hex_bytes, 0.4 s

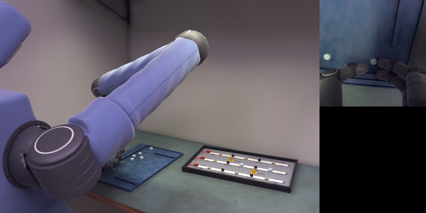R -230 610 1289, 1 100 0, -53 0 -85, 22, tips 0 -23 158, 15 21 160, -15 21 160. Base. Camera 635, -1 26 97, 100 3 0

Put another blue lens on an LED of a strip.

80781A84E800800800DB4800800800800800800800800800800800800
